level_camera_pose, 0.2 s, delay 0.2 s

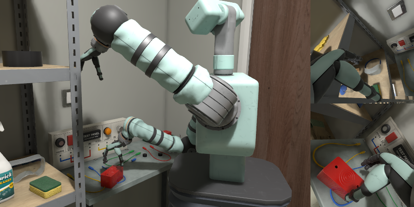R -181 476 1082, 0 100 0, -92 0 38, 74, tips 13 -4 104, 18 83 106, 3 82 105. L -248 85 960, 0 100 0, 98 0 -22, 81, tips 13 10 103, 18 -89 104, 3 -90 105. Base. Camera 564, 0 18 98, 100 -2 0
R455619520500600500408500538074t500500500i500500500m500500500 L438521490500600500598500478081t500500500i500500500m500500500 B500500500

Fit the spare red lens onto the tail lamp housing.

R455619520500600500408500538075i500499500
